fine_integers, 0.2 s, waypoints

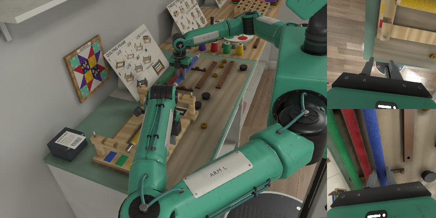R 621 -427 884, 0 0 -100, -100 8 0, 26. L 443 200 1011, 0 0 -100, -9 -100 0, 46. Base. Camera 159 780 1677, 35 -71 -61, -92 -37 -10
62112,-42684,88416,-21346,23028,12,2616,44267,19962,101092,31366,-1481,-20,4563,0,0,0

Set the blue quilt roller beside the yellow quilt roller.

62441,-40890,94306,-21400,23039,-33,16,44212,19995,101114,31359,-1481,0,4563,6,2,2
